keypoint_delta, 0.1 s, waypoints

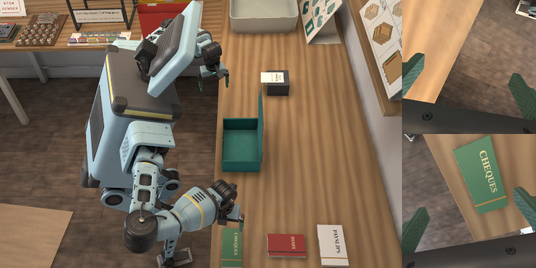R -7 1364 755, -1 100 -1, 98 0 -20, 110. L -27 1332 1469, 1 100 1, -99 1 -16, 110. Base. Camera 2265, -5 75 66, 100 7 0

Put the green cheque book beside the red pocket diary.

R500500501 L500501501501500499500500501 B544484577
